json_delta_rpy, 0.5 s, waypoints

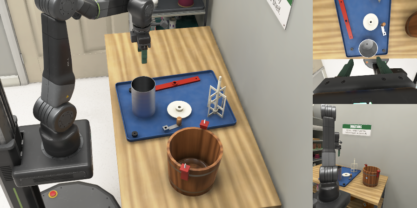R 415 238 1113, 0 0 -100, 7 -100 0, 70. Base. Camera 255 -1119 2204, 11 69 -71, 99 -15 1

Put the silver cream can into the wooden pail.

{"arm": {"position": {"x": -10.8, "y": -71.2, "z": -114.3}, "rotation": {"roll": 0.0, "pitch": 0.1, "yaw": -15.6}, "grip": 0.26}, "base": {"forward": -0.1, "left": 0.1, "turn_left": 0.0}}
